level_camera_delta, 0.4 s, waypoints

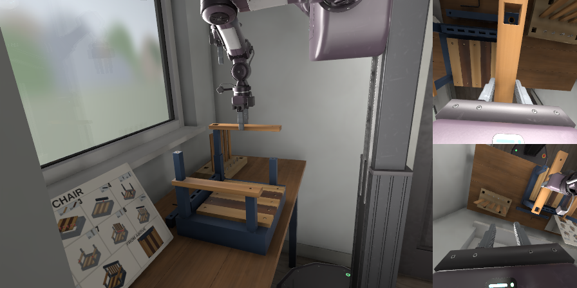R 24 -28 1214, 0 100 0, -3 0 -100, 40. L 92 225 990, 0 100 1, 41 -1 91, 42. Base. Camera 546, -2 29 96, 100 7 0

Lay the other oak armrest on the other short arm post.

R500500501500499500500 L502505500500500500490 B500500500
